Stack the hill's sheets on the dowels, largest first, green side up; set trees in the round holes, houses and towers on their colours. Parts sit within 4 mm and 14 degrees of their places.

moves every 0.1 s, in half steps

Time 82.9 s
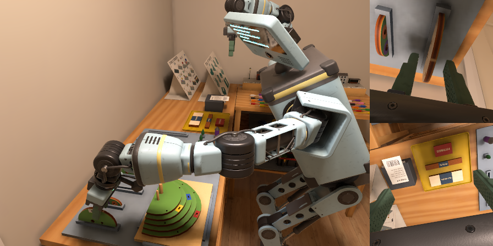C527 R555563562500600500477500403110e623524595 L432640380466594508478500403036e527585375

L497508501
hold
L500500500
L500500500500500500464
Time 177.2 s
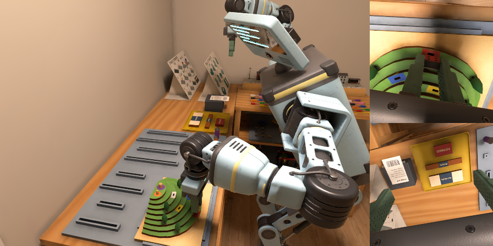C527 R555563562500600500477500403110e623524595 L504643386499600500460500408020e569592344

hold
hold
L499502502
L499508502
L499512502
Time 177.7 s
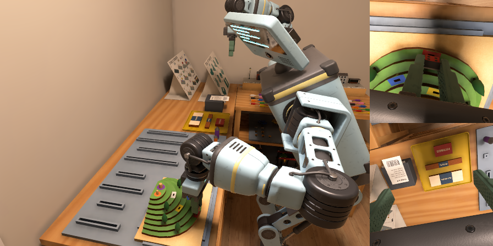C527 R555563562500600500477500403110e623524595 L504644386499600500460499408020e569592344

L500512500
L500512500
L500512500
L500510500
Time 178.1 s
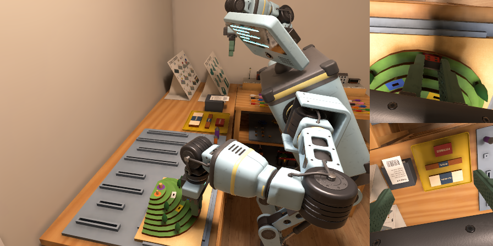C527 R555563562500600500477500403110e623524595 L504647387499600500460499408020e569592344

L500506500
L500500500
hold
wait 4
L500500500500500500508
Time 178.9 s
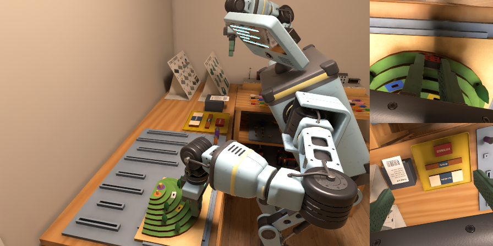C527 R555563562500600500477500403110e623524595 L504648386499600500460499408020e569592344

hold
hold
L500492500
L500482500
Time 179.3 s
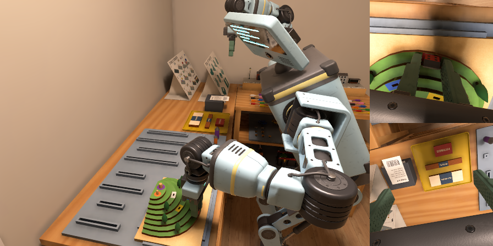C527 R555563562500600500477500403110e623524595 L504647386499600500460499408028e569592344

L502474507500498500500
L505470516
L514470536500496500500
L522474559500494500509
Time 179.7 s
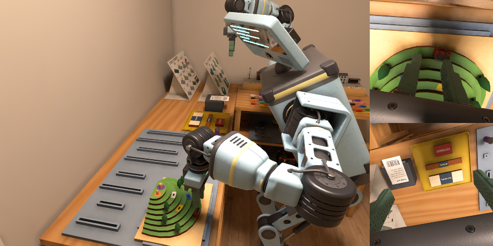C527 R555563561500600500477500403110e623524595 L506640392499600500463499407031e567591344

L528482580500494500500
L530486591501494498500
L529490595501494498500
L527494596502494501500
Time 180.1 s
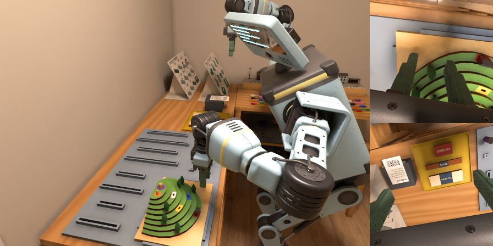C527 R555563562500600500477500403110e623524595 L512637409499600500466499406037e558590348

L524500598502494501500e432484536
L522502599501494498500e425482546
L517504600501492498500e420484555
L517506600e422488564
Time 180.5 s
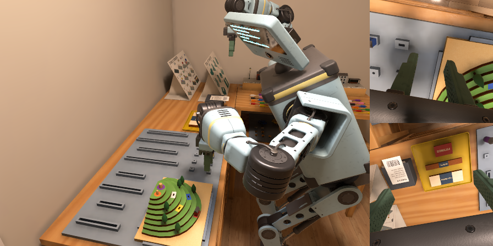C527 R555563562500600500477500403110e623524595 L517638433500600500472500404037e543586358

L515508599502494501500e424486571
L515512599502492501500
L515518586502492501500
L512524569502494501500
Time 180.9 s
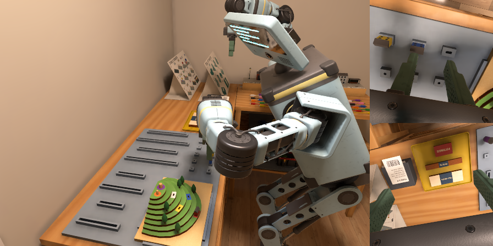C527 R555563562500600500477500403110e623524595 L520640451499600500476500403037e527585374

L508526542
L502524520500498500500
L501516504
hold
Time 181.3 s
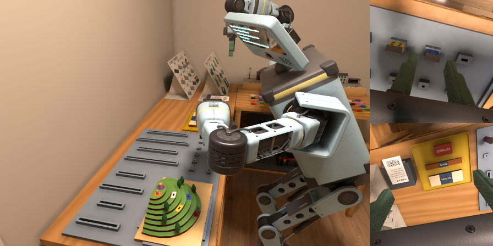C527 R555563562500600500477500403110e623524595 L521645457499600500478500402037e523587380

hold
hold
L500510500
L501520498
L501522498
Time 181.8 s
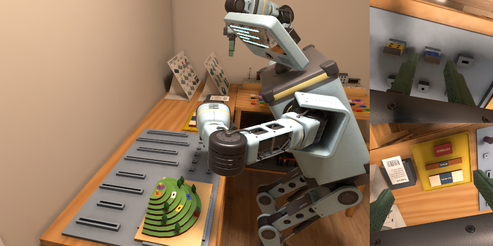C527 R555563562500600500477500403110e623524595 L521647457499600500478500403037e523588380

L500518500
hold
hold
hold
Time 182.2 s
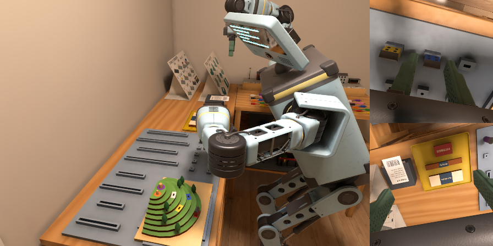C527 R555563562500600500477500403110e623524595 L521650457499600500478500403037e523589380

L500500500501500498481
hold
L500500500500500500500
hold
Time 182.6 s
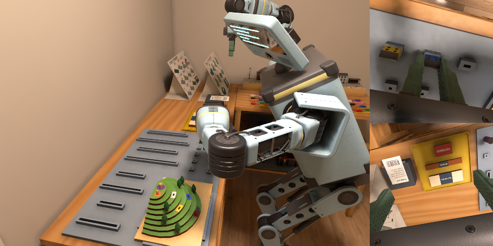C527 R555563562500600500477500403110e623524595 L521650457500600501478501403020e523589380

L500492500
L500480500
L497470491500498500497
L490466478500494500500
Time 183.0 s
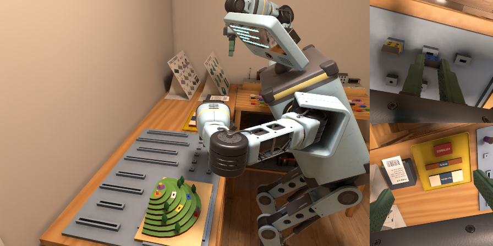C527 R555563562500600500477500403110e623524595 L521645455500600501479501402020e524588379

L483464455500488500500e531480455
L471464430500484500500e548482440
L464464413500482500500
L461466404500482500500
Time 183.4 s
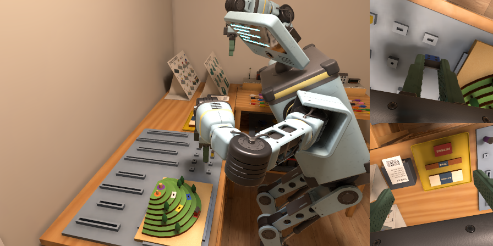C527 R555563561500600500478500403110e623523595 L514637440500600501491501400020e533584367

L461470402500482500500
L459468403500482500500
L457474401498482499500
L457480401498480499500
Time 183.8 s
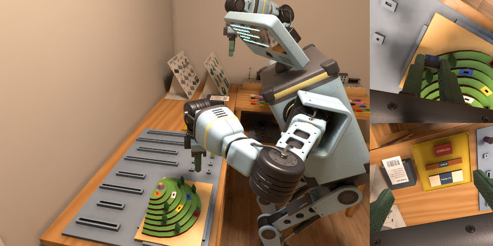C527 R555563562500600500477500403110e623523595 L505631419500600501504501400020e546586355

L461496404498480499500
L464520413500482500500
L472536435499484502500
L484538464497488501500
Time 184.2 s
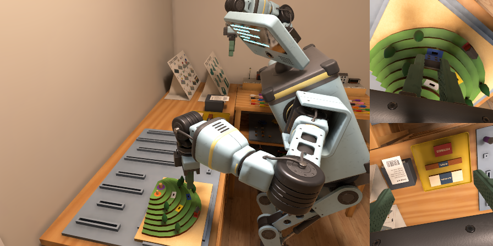C527 R555563561500600500477500403110e623523595 L499635403500600501516501401020e554588350

L494532486
L497524497500498500500
L500516500
L500506500
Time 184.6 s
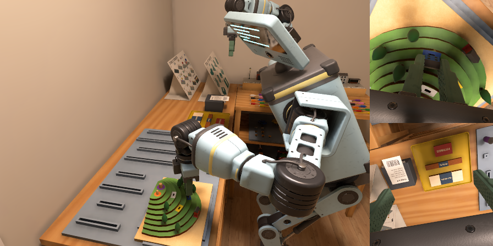C527 R555563562500600500477500403110e623523595 L498640401500600500519500402020e555590350

hold
L500500500
hold
L500502500
L498504499
L498506499
L498510499
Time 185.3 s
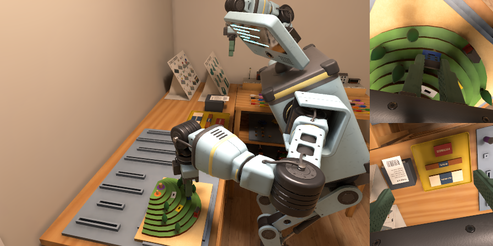C527 R555563562500600500477500403110e623523595 L498641401500600500519500402020e555590350

L500512500
L500512500
L500510500
L500506500
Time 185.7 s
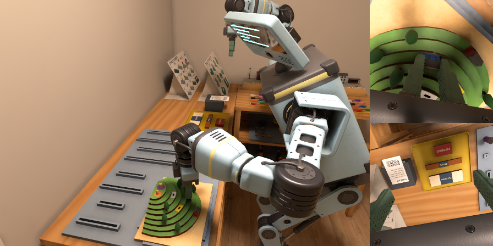C527 R555563562500600500477500403110e623523595 L497643401500600500519500402020e555590350

hold
hold
L500502500500500500508
hold
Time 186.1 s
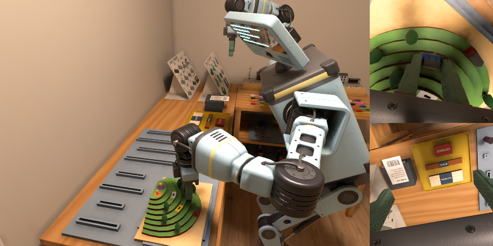C527 R555563562500600500477500403110e623523595 L497644401500600500519500402028e555590350

hold
hold
L500498500
L500488500
L501476503
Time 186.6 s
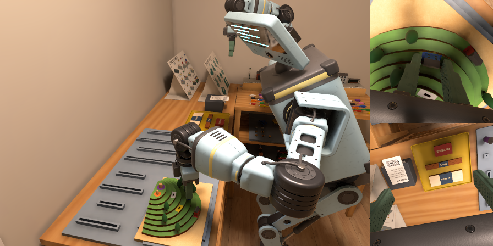C527 R555563562500600500477500403110e623523595 L498642401500600500519500402028e555590350

L505468512500502500500
L509468526500506500500
Re500502500 L518474550500510500500e479484512
L528482572500514500509
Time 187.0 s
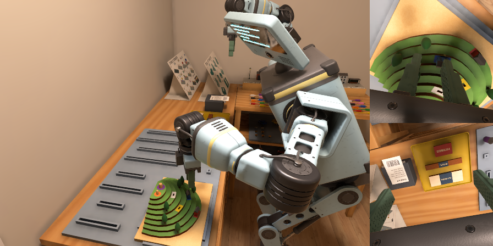C527 R555563561500600500477500403110e623524595 L501636409499600501514501401028e553588351

L534490586500516500500
L538498593500516500500
L537504597500514500500
Re500502500 L537508597501514498500e442486547
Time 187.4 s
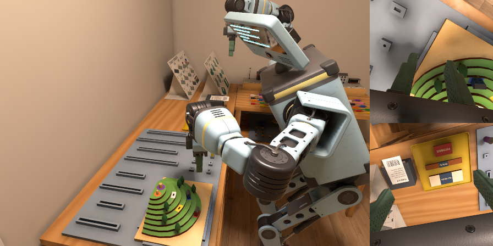C527 R555563562500600500477500403110e623524595 L509636429499600500502500400037e543586358

L537508597501514498500
L536508595500514500500
L536510595502516501500
L537510595502516501500e441490574
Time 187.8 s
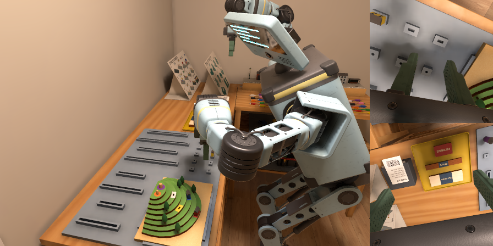C527 R555563562500600500477500403110e623524595 L516637447500600500492500400037e530584371

L537512595500516500500e443490583
L535516590500514500500e449496585
L527524575501514498500e460506576
L519528554503512499500
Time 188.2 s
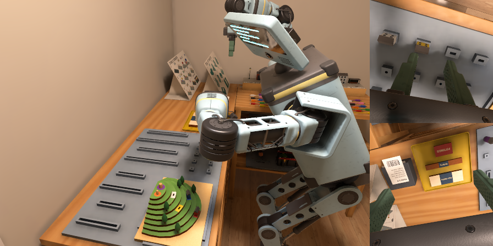C527 R555563562500600500477500403110e623524595 L523641466500600500481500402037e519583389

L512528529502508501500
L505522510
L501512503500502500500
hold
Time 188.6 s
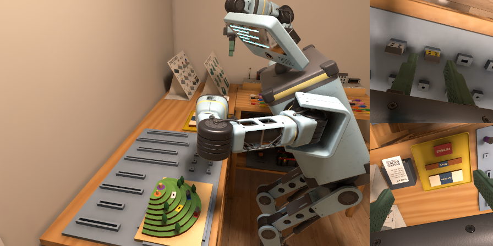C527 R555563561500600500477500403110e623524595 L525646470500600500477500403037e517586394

hold
hold
L501510498
L501520498
L500520500
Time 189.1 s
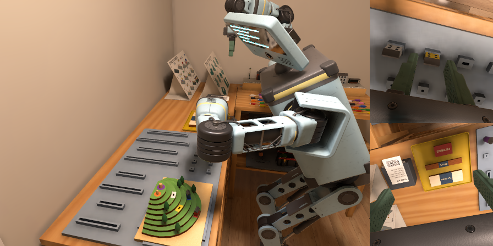C527 R555563562500600500477500403110e623524595 L525648470500600500477500403037e517587393

L500516500
hold
L500502500
hold
L500500500500500500481
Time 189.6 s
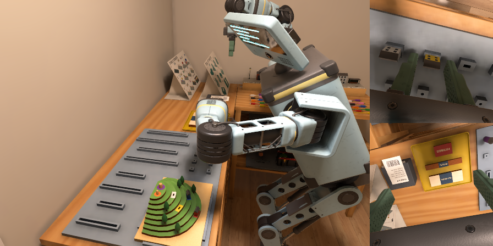C527 R555563562500600500477500403110e623524595 L525650470500600500477500403037e516588394

hold
hold
hold
L500494500
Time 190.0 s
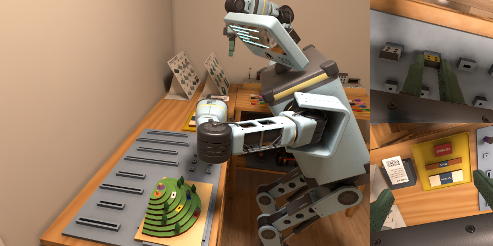C527 R555563562500600500477500403110e623524595 L525650470500600500477500403020e516588394

L500484500
L496472492500502500497
L491464481500504500500
L483464459500506500500
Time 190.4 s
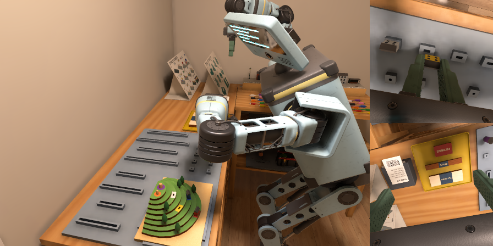C527 R555563562500600500477500403110e623524595 L523643467500600501475500403020e518586391

L473466433500508500500e536482432
L465470416500508500500
L463474409500508500500
L462478407500510500500
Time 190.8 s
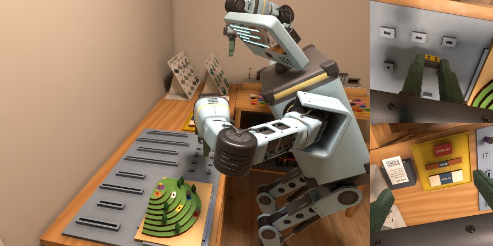C527 R555563562500600500477500403110e623524595 L516637449500600501469501405020e527584375

L459478408500510500500
L462480407498508499500
L462480407498508499500e558500447
L462482407500508500500
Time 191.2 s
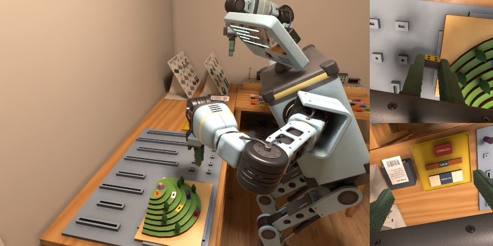C527 R555563562500600500477500403110e623524595 L507633429500600501463501407020e540585361

L462484407499508502500
L463488405497508501500
L461490404498508499500
L463496405500510500500
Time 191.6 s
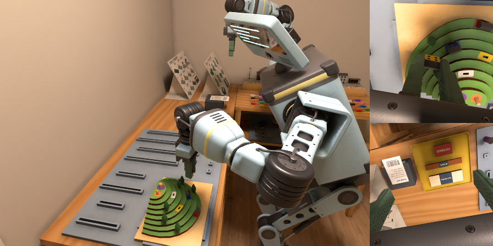C527 R555563562500600500477500403110e623524595 L499630408500600501457501410020e550587353

L463502405500510500500
L465508410497508501500
L468516421497508501500
L476524442500508500500
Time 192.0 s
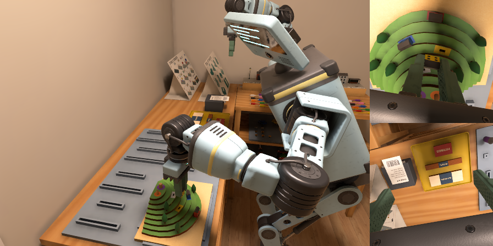C527 R555563562500600500477500403110e623524595 L492633390500600500452500413020e556589349

L487528467500506500500
L495528488
L499522497
L500514500
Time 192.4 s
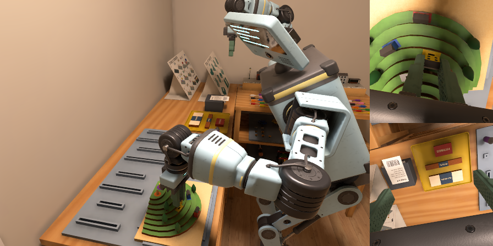C527 R555563562500600500477500403110e623524595 L491638387500600500450500414020e557590349

hold
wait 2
L499500502
L497502501500502500500
L497506501
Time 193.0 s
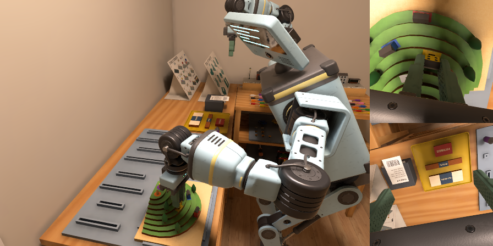C527 R555563562500600500477500403110e623524595 L490639387500600500449500414020e557590349

L500510500
L500512500
L500512500
L500510500
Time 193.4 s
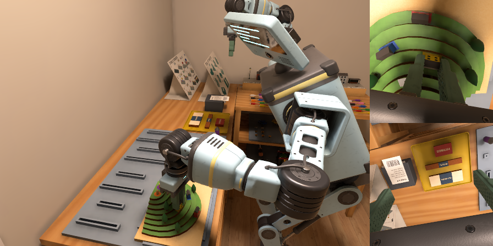C527 R555563562500600500477500403110e623524595 L490641387500600500449500414020e557590349

L500506500
hold
hold
L500502500500500500508
hold
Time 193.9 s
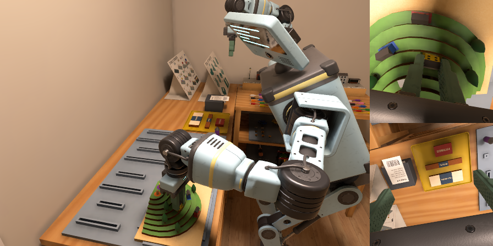C527 R555563562500600500477500403110e623524595 L490641387500600500449500414021e557591349

hold
hold
L500494500
L500482500
L504470508500498500500
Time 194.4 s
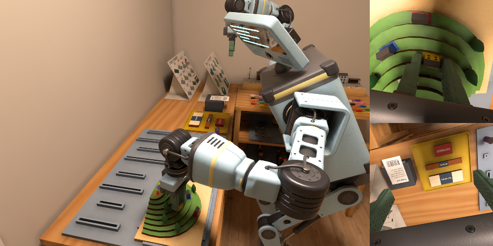C527 R555563562500600500477500403110e623524595 L490641387500600500449500414028e557590349

L511468520500496500500
Re498500499 L521472542500494500500e495486503
L533480569500494500500
L540486588500492500509
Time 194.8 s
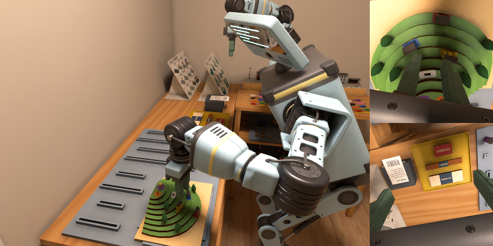C527 R555563561500600500477500403110e623524595 L495634396499600500452500412028e556588349

L544496595500492500500
L543500599500492500500
L540502600501492498500
L538504602501492498500e447488536
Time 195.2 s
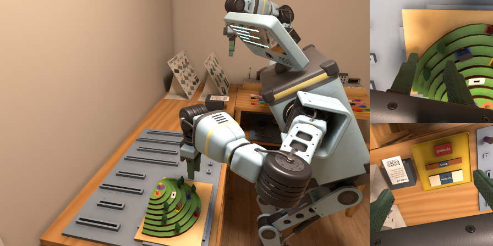C527 R555563562500600500477500403110e623524595 L503634414499600500457499410037e548587354

L538506602502492501500e443484541
L536506601502492501500e438486550
L536506601501492498500e435490560
L536506601501492498500e433488569
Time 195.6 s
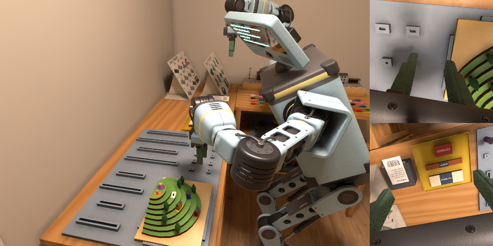C527 R555563562500600500477500403110e623524595 L512635439499600500464500407037e535584366

L536506601502492501500e436488577
L536508601502492501500e439490584
L536508601500492500500e444486594
L533512602500492500500
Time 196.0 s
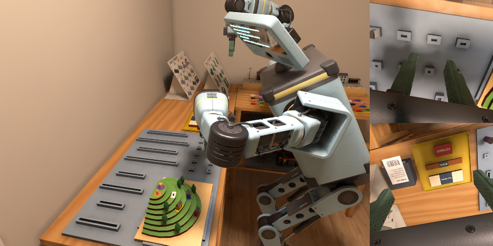C527 R555563562500600500477500403110e623524595 L520636461499600500469500405037e521581384

L533514602502490501500
L530522591503490499500
L526532571503492499500
L517534545500494500500
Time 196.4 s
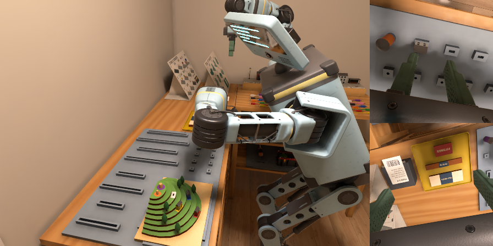C527 R555563562500600500477500403110e623524595 L526640479500600500475500403037e514583404

L508528521
L500518506
L500508500
L500502500
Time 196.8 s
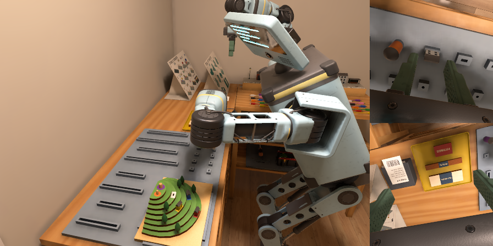C527 R555563562500600500477500403110e623524595 L528646483500600500477500403037e513585408

hold
hold
L500510500e500496500
L500520500e499504502
L500522500
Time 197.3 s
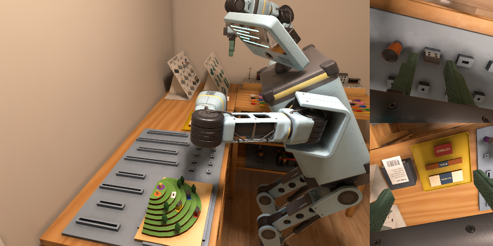C527 R555563562500600500477500403110e623524595 L528648483500600500477500403037e513585408

L500516500
L500508500
hold
hold
